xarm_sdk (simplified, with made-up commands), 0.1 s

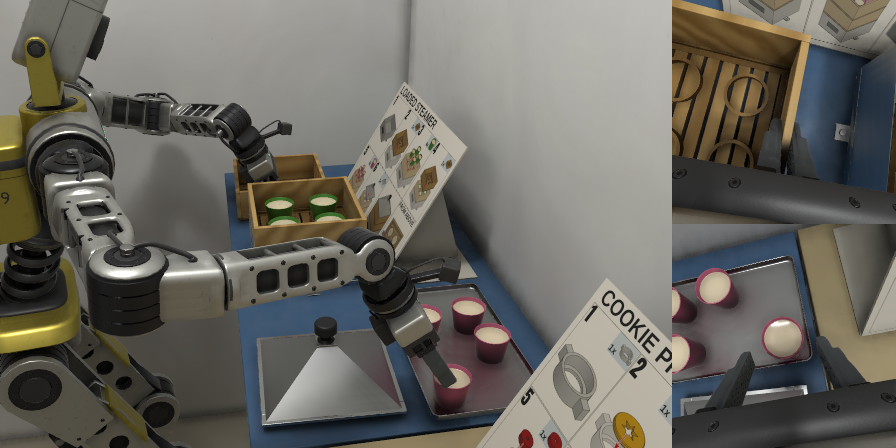R 473 -526 83, 50 -10 -86, -19 -98 0, 71. L 472 130 48, 48 -11 -87, -23 -97 0, 8. Base. Camera 41 -1217 703, 34 83 -45, 93 -38 0
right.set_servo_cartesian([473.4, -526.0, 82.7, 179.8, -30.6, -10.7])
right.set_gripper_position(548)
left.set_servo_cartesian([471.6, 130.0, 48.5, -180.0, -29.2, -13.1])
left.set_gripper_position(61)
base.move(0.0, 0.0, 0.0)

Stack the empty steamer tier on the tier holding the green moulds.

right.set_servo_cartesian([473.6, -525.8, 83.1, 179.8, -30.6, -10.7])
left.set_servo_cartesian([471.6, 129.9, 56.5, -179.7, -29.2, -13.1])
left.set_gripper_position(0)
base.move(-0.1, 0.0, 0.0)
